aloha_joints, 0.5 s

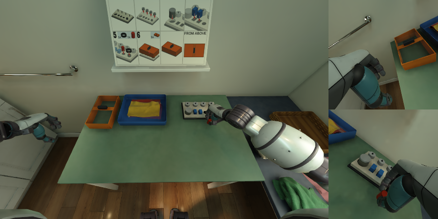R joints 27 58 -30 124 27 -62 44, 578 -291 59, 4 0 -100, 99 9 4, 16, tips 22 38 153, 30 74 154, 6 75 155. L joints 38 111 -58 130 30 -32 85, 440 548 161, -1 0 -100, -97 -26 1, 56, tips 22 -19 154, 30 -96 155, 6 -96 155. Torso joints 510. Base. Head 0 52. Camera 170 0 693, 61 0 -79, 0 -100 0
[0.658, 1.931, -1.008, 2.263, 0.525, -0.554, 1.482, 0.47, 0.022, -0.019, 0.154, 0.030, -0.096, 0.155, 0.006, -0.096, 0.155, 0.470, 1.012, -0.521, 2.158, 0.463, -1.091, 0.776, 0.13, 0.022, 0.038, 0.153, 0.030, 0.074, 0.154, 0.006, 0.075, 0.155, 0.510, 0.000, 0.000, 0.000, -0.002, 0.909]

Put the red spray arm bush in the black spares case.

[0.658, 1.931, -1.008, 2.263, 0.524, -0.554, 1.482, 0.47, 0.022, -0.019, 0.154, 0.030, -0.096, 0.155, 0.006, -0.095, 0.154, 0.561, 0.979, -0.527, 2.117, 0.521, -1.137, 0.725, 0.01, 0.022, 0.044, 0.151, 0.030, 0.071, 0.154, 0.006, 0.072, 0.154, 0.510, 0.000, 0.000, 0.000, -0.001, 0.908]
